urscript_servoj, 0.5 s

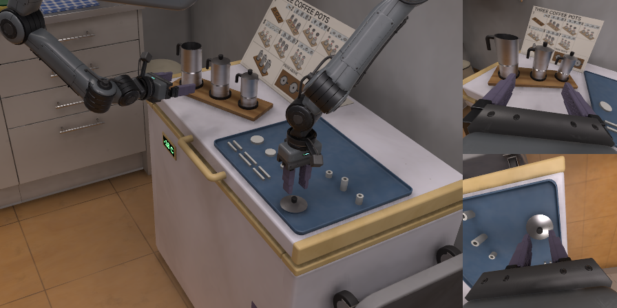R joints 9 82 -124 119 31 -33 33, -72 -396 73, 0 1 -100, -69 72 0, 36. L joints 7 31 -103 95 68 -4 -155, 264 22 120, 85 -48 -23, -49 -87 0, 94. Torso joints 615. Base. Camera -1231 -519 951, 80 20 -57, 26 -97 3
servoj([0.1531, 1.4342, -2.1701, 2.0782, 0.5377, -0.5794, 0.5744]) # right
rq_move(159) # right
servoj([0.1160, 0.5409, -1.8020, 1.6595, 1.1937, -0.0638, -2.7007]) # left
rq_move(0) # left
set_torso([0.615])
set_base([0.000, 0.000, 0.0000])

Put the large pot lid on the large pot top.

servoj([0.1470, 1.3468, -2.1459, 1.9743, 0.4987, -0.5868, 0.6473]) # right
set_base([0.000, 0.000, 0.0001])
